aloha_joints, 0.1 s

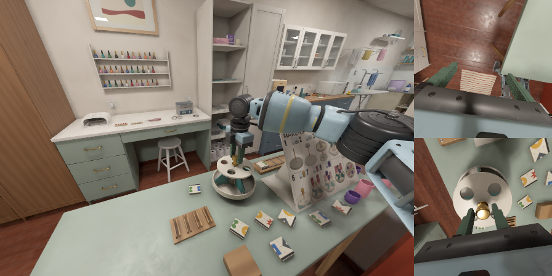R joints 138 43 -102 77 102 -93 -58, 600 -314 159, 0 0 -100, -100 -2 0, 39. L joints 139 91 -87 127 -77 107 -142, 344 429 169, 1 0 -100, 0 -100 0, 110. Torso joints 361. Base. Camera 216 -34 473, 83 -33 -44, -37 -93 0
[2.419, 1.589, -1.515, 2.221, -1.351, 1.862, -2.479, 1.00, 2.408, 0.745, -1.783, 1.341, 1.787, -1.620, -1.014, 0.36, 0.361, 0.000, 0.000, 0.000]

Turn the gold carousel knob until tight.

[2.419, 1.589, -1.515, 2.220, -1.351, 1.862, -2.479, 1.00, 2.375, 0.750, -1.728, 1.340, 1.756, -1.645, -1.498, 0.36, 0.361, 0.000, 0.000, 0.000]
